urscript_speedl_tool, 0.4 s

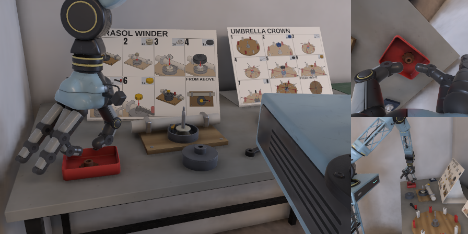R -186 312 588, -7 100 -7, -62 -10 -78, 27, tips 0 -27 157, 30 124 157, 0 24 160, -30 124 157. Camera 1139, 1 36 93, 100 -2 0

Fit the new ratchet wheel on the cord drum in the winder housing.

speedl(in_tool([-0.137, -0.107, -0.040, 0.09, 0.07, -0.82]), a=5)
rq_move(210)
set_thumb([0.000, 0.000, 0.000])
set_index([0.000, 0.000, 0.000])
set_middle([0.000, 0.000, 0.000])
set_ring([0.000, 0.000, 0.000])
